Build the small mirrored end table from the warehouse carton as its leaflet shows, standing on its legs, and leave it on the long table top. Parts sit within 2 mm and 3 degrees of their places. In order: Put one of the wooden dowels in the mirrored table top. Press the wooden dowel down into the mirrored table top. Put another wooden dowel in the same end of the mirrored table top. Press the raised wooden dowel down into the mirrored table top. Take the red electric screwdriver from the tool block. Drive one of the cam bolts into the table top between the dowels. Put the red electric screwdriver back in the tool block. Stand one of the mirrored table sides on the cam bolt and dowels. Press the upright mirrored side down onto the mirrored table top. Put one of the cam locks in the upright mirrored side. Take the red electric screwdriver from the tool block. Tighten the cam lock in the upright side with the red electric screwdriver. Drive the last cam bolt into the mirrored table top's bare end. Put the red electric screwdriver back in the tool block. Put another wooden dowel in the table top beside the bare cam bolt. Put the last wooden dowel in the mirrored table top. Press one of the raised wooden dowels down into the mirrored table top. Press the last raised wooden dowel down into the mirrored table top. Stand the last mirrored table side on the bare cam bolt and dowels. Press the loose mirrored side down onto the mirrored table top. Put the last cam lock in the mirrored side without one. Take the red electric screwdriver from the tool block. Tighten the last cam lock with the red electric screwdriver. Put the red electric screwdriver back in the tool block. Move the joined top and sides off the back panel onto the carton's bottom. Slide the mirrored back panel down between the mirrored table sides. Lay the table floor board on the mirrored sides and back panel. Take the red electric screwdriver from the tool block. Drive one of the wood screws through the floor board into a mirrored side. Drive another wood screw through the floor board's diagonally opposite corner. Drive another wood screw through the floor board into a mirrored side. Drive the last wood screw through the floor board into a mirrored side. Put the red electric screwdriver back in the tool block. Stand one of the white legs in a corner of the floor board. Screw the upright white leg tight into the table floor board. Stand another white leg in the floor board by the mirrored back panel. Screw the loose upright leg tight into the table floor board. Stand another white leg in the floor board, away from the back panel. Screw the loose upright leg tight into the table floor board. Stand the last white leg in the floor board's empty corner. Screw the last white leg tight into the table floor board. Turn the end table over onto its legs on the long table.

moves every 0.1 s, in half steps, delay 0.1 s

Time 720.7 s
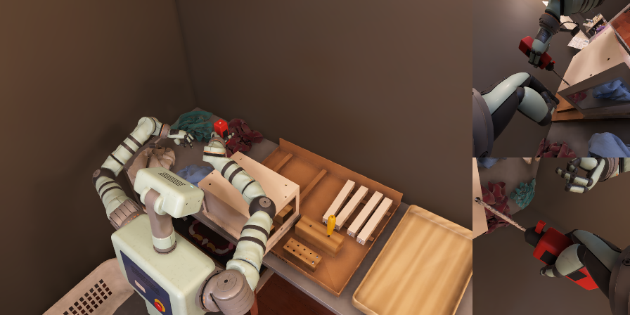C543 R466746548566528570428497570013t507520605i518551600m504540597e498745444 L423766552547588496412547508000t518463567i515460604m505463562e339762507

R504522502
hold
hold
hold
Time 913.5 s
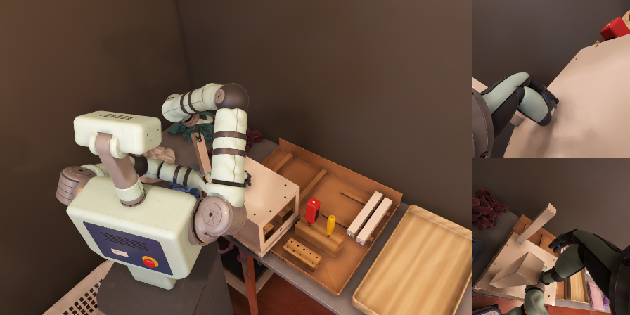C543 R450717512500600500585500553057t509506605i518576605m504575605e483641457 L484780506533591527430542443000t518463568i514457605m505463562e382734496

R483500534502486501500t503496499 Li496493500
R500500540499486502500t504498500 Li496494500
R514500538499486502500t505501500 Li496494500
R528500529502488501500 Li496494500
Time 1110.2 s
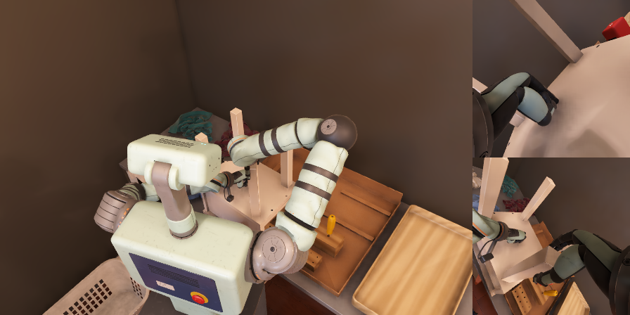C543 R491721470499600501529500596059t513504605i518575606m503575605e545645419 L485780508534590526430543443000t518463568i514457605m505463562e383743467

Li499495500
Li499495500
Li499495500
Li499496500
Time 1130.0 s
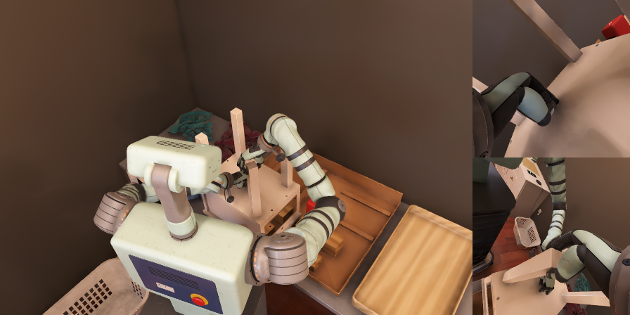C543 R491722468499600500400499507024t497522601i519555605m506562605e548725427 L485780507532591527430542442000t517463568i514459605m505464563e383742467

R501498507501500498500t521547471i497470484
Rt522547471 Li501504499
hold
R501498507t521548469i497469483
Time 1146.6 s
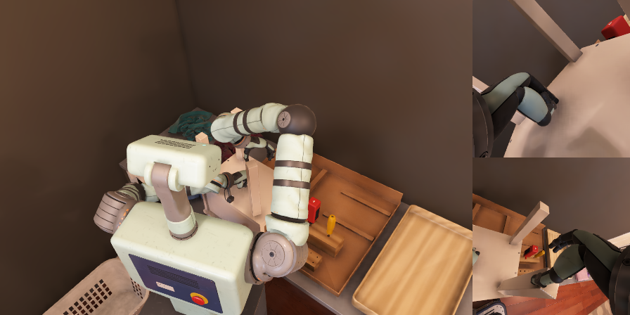C543 R496716477500600500597500526063t514500604i518576606m504576606e521639426 L485780507532591527430542442000t517463568i514457605m505464563e383743467

R484498510500500500500t499502501e472496502
R475498488e462482490
R475498465e460470478
R486498451t500502500e470464470
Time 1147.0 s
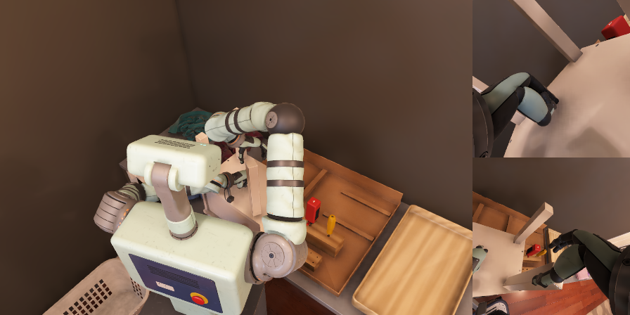C543 R491716476500600500597500526062t513502605i518576606m504576606e515637425 L485780507533591527430542443000t517463568i514457605m505464563e383743467

R497500456e482472473
R505504480e493488488
R505510498
R504516504 Li500499500
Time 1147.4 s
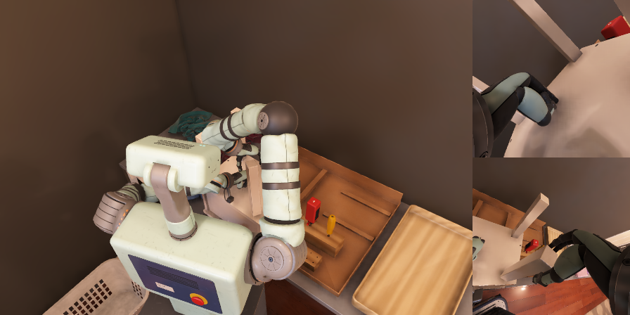C543 R490717469500600500597500526060t513503605i518576606m504576606e511632420 L485781507532591527430542443000t517463568i514456606m505464563e383743467

R503516504 Li500499500
Li500499500
hold
R504498500
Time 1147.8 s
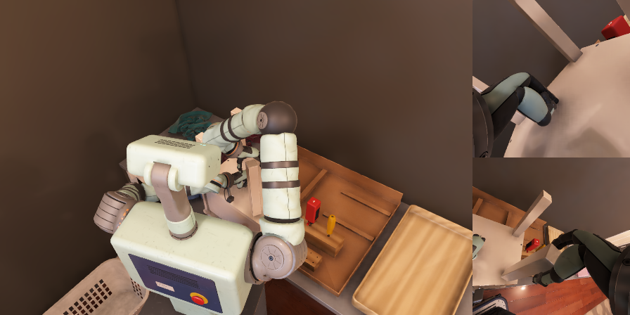C543 R490720470500600500597500526060t513503605i518576606m504576606e510633421 L485780507533591527430542442000t517463568i514457605m505464563e383743467

hold
hold
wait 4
R503500504
hold
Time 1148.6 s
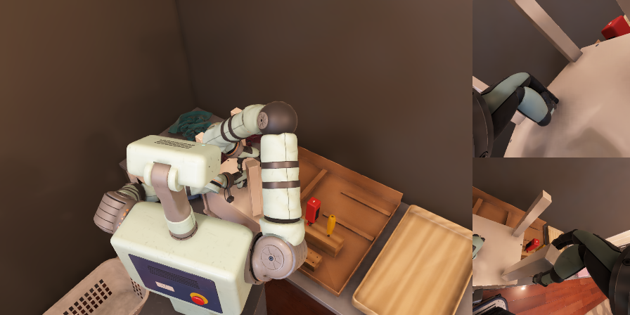C543 R491720470500600500597500526060t513503605i518576606m504576606e510633421 L485780507533591527430542442000t517463568i514457605m505464563e383743467

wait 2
Rt500504500i500496500m500495500
hold
Rt500504500m500495500
Rt500504500i500496500m500495500
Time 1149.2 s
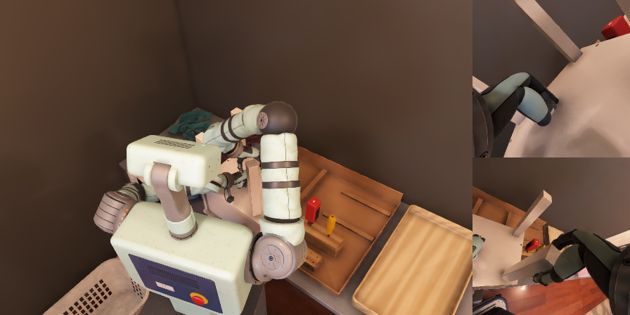C543 R491720470500600500597500526054t513506605i518573606m504572606e510633421 L485780507533591527430542442000t517463568i514457605m505464563e383743467

Rt500504500i500496500m500495500
Rt500504500i500496500m500494500
Rt500504500i500496500m500494500
Rt500504500i500495500m500494500
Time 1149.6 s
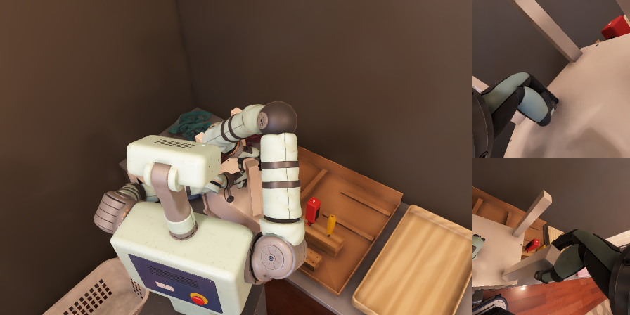C543 R491720470500600500597500526045t513510605i518569606m504566606e510633421 L485780507533591527430542442000t517463568i514457605m505464563e383743467

Rt500504500i500495500m500494500
Rt500504500i500494500m500494500 Li499499500
Rt500504500i500494500m500499500
Rt500505500i500494500
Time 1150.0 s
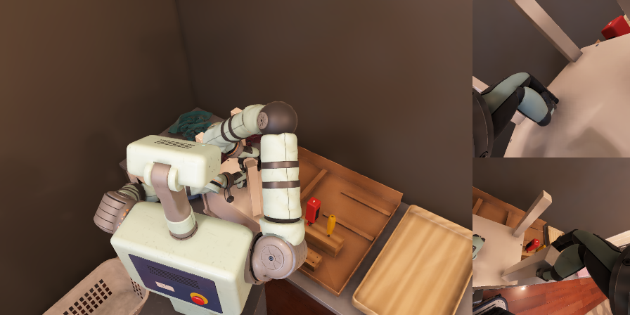C543 R491720470500600500597500526035t513514605i518563606m504560606e510633421 L485780507533591527430542442000t517463568i514457605m505464563e383743467

Rt500499500i500494500
Rt500504499i500497499m500496499
Rt501513497i500491497m500493498
R502498501t502524494i499487496m500491497
Rt502526493i499485495m500491497
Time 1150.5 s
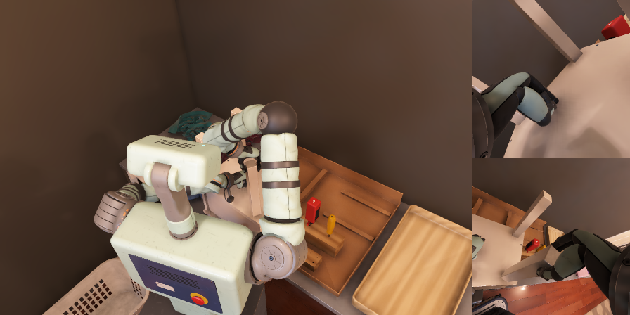C543 R491720470500600500597500526030t513516604i518558605m504559606e510633421 L485780507533591527430542442000t517463568i514457605m505464563e383743467

Ri499484495m500490497
hold
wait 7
R503498499500480500500
R503498499500440500500
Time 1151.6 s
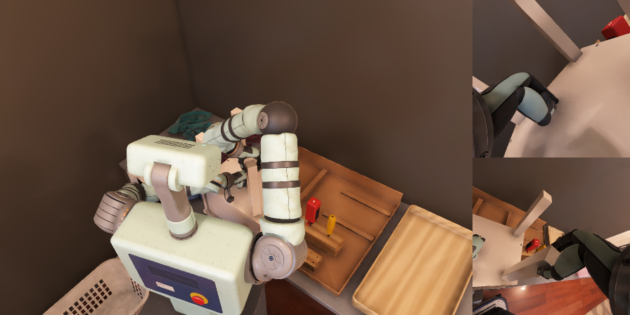C543 R491720470500600500596500528029t513517605i518558605m504559606e510633421 L485780507533591527430542442000t517463568i514457605m505464563e383742467

R503498499499410502500
R503498499499400502500e616524491
R504498500500398500500
R502498501499398502500 Li500499500
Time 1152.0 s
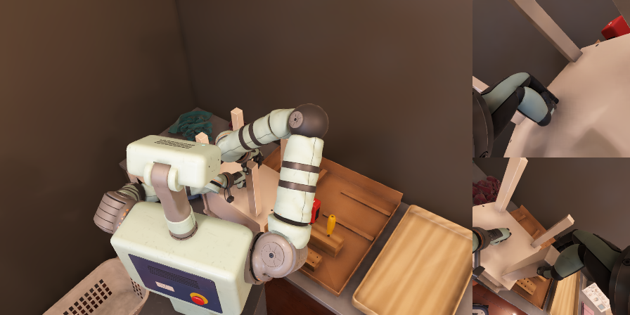C543 R491720470501600500558500581029t513517605i517558605m504559606e528635420 L485780507533591527430542443000t517463568i514457605m505464563e383743467

R502498501499398502500
R502498501499398502500
R503498499499398502500
R503498499499398502500
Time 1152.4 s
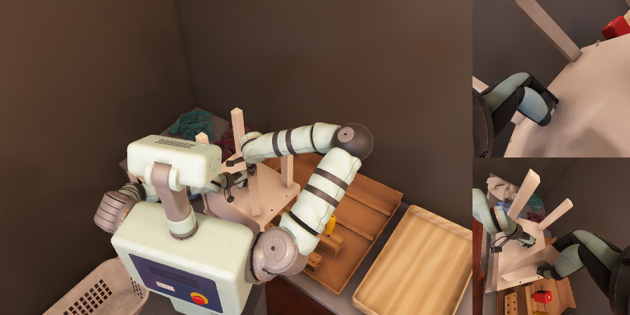C543 R491720470501600499484501599029t513517605i517558605m504559606e554648415 L485780507532591527430542442000t517463568i514458605m505464563e383742467

R502498501499398502500
R501498503498398504500
R501498503498398504500
R501498503498396504500
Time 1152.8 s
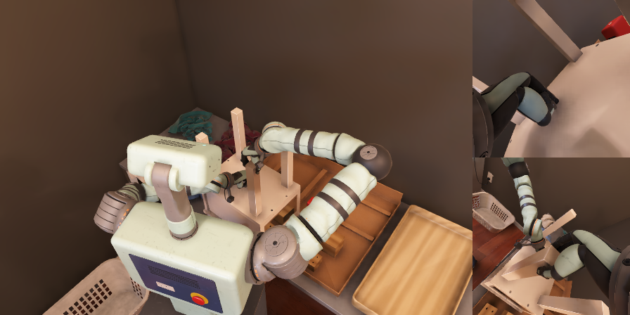C543 R491720470502600500414501552029t513517605i517558605m504559606e567667413 L485780507532591527430542442000t517463568i514458605m505464563e383742467

R499498502498398504500
R497498501497398501500
R498498499497416501500
R498494499499456502500t500525492 Li499498500
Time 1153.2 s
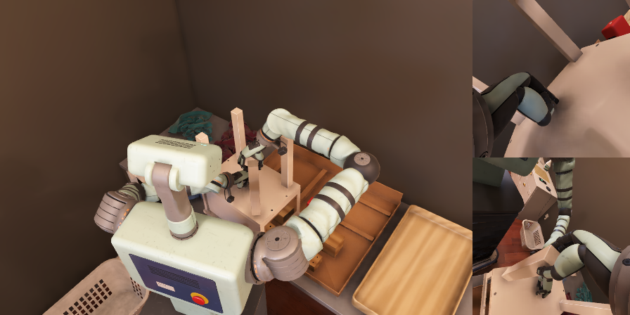C543 R491720470501600501401501488029t513517605i517558605m504559606e564677421 L485780507532591527430542442000t517463568i514458605m505464563e383742467

R500492500
R501490498
R501490498
R500490500 Li499497500
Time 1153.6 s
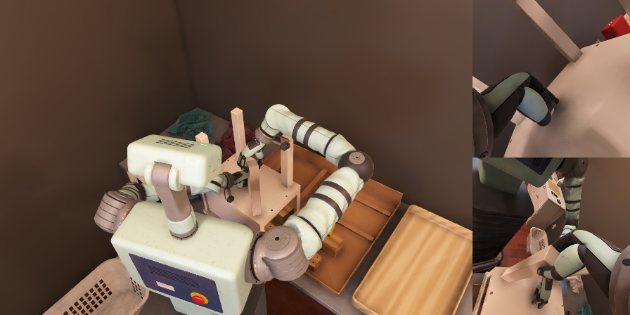C543 R491720470500600501403500477029t513517605i517558605m504559606e561679424 L485780507532591527430542442000t517463568i514458605m505464563e383742467

hold
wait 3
R500498500
hold
hold
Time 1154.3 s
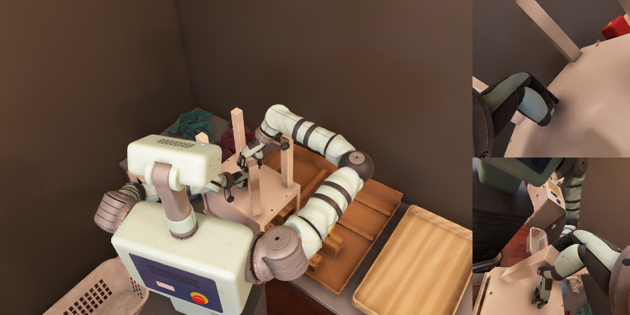C543 R491720470500600501403500477029t512517604i517558605m504559606e561680424 L485780507532591527430542442000t517463568i514457605m505464563e383742467

hold
R502498501
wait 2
R500498500
Rt501519495i500488497m500492497
Rt500506499i500496499m500497499
Rt500499500i500501500m500501500
Rt500499500i500501500m500501500
Rt500499500i500502500m500502500
Rt500498500i500502500m500503500
Rt500495500i500506500m500506500
